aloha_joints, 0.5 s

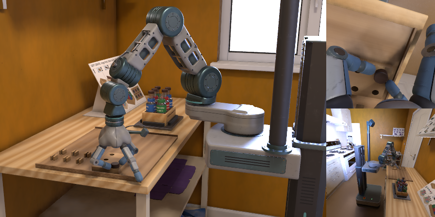R joints 9 -61 30 116 0 34 -8, 440 253 810, 0 0 -100, 50 87 0, 35, tips 0 -27 127, 124 0 138, 0 27 127, -124 0 138. Torso joints 570. Base. Camera -69 1365 1331, 29 -93 -25, -95 -30 1
[0.154, -1.063, 0.527, 2.026, -0.001, 0.587, -0.143, 0.22, 0.000, -0.027, 0.127, 0.124, 0.000, 0.138, 0.000, 0.027, 0.127, -0.124, 0.000, 0.138, 0.570, 0.000, 0.000, 0.000]

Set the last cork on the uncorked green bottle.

[0.155, -1.063, 0.530, 2.027, -0.002, 0.582, -0.143, 0.16, 0.000, -0.023, 0.127, 0.123, 0.000, 0.138, 0.000, 0.023, 0.128, -0.123, 0.000, 0.139, 0.570, 0.000, 0.000, 0.001]
